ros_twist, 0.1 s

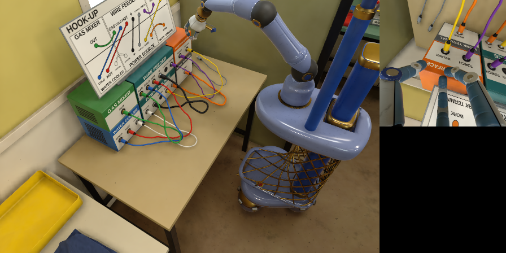R 682 -47 1109, 49 -13 -86, 26 97 0, 28, tips 0 -43 146, 10 6 147, -10 6 147. Base. Camera -32 1078 1911, 36 -53 -76, -85 -52 -4

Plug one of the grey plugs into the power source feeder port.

twist: {linear: {x: 0.093, y: -0.250, z: 0.010}, angular: {x: -0.01, y: -0.09, z: -0.16}}
gripper: {position: 0.028}
thumb: {thumb_x: 0.000, thumb_y: 0.000, thumb_z: 0.000}
index: {index_x: 0.000, index_y: 0.000, index_z: 0.000}
middle: {middle_x: 0.000, middle_y: 0.000, middle_z: 0.000}
cmd_vel: {linear: {x: 0.000, y: 0.000}, angular: {z: 0.00}}
